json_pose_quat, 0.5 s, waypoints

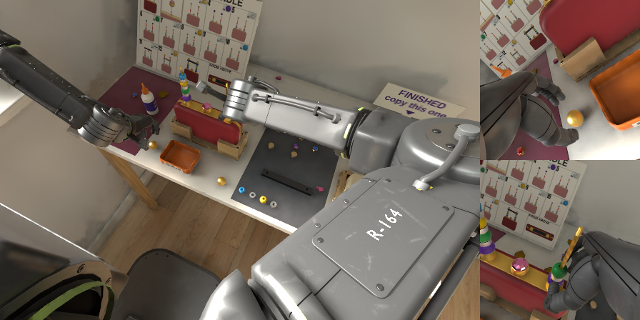R 531 -31 167, 0 42 -91, 100 -1 0, 21, tips 14 16 91, 13 63 92, 6 36 62, -8 34 55, -18 33 49. L 425 166 41, -1 0 -100, -99 -17 1, 45, tips 13 -11 104, 20 -68 105, 6 -68 105, -8 -34 55, -18 -33 50. Base. Camera 150 -220 644, 47 17 -87, 41 -91 4
{"right": {"position": [0.531, -0.031, 0.167], "rotation": [0.152, -0.693, -0.689, -0.151], "gripper": 0.021, "thumb": [0.014, 0.016, 0.091], "index": [0.013, 0.063, 0.092], "middle": [0.006, 0.036, 0.062], "ring": [-0.008, 0.034, 0.055], "little": [-0.018, 0.033, 0.049]}, "left": {"position": [0.425, 0.166, 0.041], "rotation": [0.003, 0.765, -0.645, -0.002], "gripper": 0.045, "thumb": [0.013, -0.011, 0.104], "index": [0.020, -0.068, 0.105], "middle": [0.006, -0.068, 0.105], "ring": [-0.008, -0.034, 0.055], "little": [-0.018, -0.033, 0.050]}, "base": [0.000, 0.000, 0.000]}

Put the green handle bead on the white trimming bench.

{"right": {"rotation": [0.152, -0.694, -0.687, -0.152], "gripper": 0.014, "thumb": [0.014, 0.022, 0.090], "index": [0.014, 0.059, 0.091], "middle": [0.006, 0.037, 0.061], "ring": [-0.008, 0.033, 0.055]}, "left": {"position": [0.425, 0.166, 0.042], "thumb": [0.013, -0.010, 0.104], "index": [0.020, -0.069, 0.105], "middle": [0.005, -0.069, 0.105]}}
